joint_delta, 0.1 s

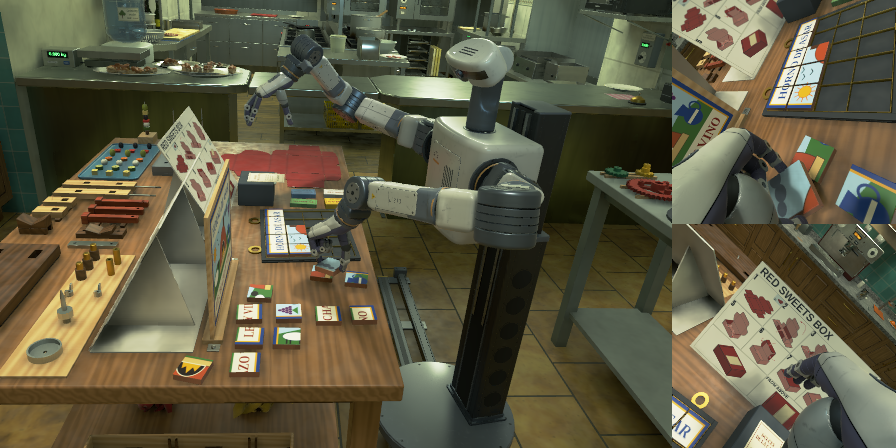R joints 97 62 -59 104 -102 97 -142, 534 -324 279, 0 0 -100, 100 0 0, 96, tips 15 -12 123, 21 106 124, 4 106 125, -13 107 122, -28 104 102. L joints 117 55 -118 126 88 -46 22, 449 139 69, -5 6 -100, -64 77 8, 32, tips 15 -14 124, 15 -78 126, 7 -45 63, -10 -43 56, -22 -42 51. Torso joints 602. Base. Camera 718 1161 667, -24 -87 -43, -97 23 6

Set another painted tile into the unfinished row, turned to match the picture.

R500501500500500499500500 L467398538456529511478485t501487499i501513498m500501501r500500500l500500500 B500500500
